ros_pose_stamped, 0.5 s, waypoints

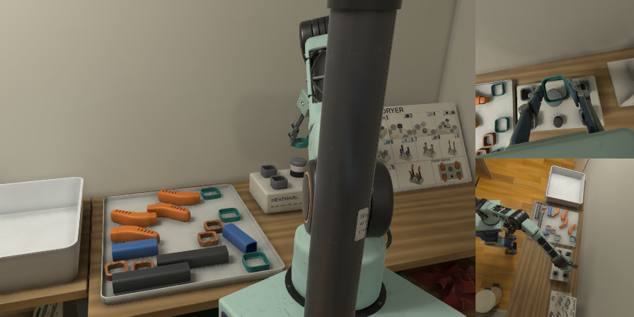R 628 -474 197, 46 -10 -88, -19 -98 1, 58. Base. Camera -317 415 608, 77 -52 -35, -56 -83 1
pose: {position: {x: 0.6276, y: -0.4741, z: 0.1967}, orientation: {x: 0.965, y: -0.093, z: 0.242, w: 0.030}}
gripper: {position: 0.0575}
base: {forward: 0.0000, left: 0.0000, turn_left: 0.000}

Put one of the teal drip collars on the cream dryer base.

pose: {position: {x: 0.5989, y: -0.5491, z: 0.1590}, orientation: {x: 0.953, y: -0.155, z: 0.255, w: 0.047}}
gripper: {position: 0.0485}
base: {forward: -0.0001, left: 0.0002, turn_left: 0.000}
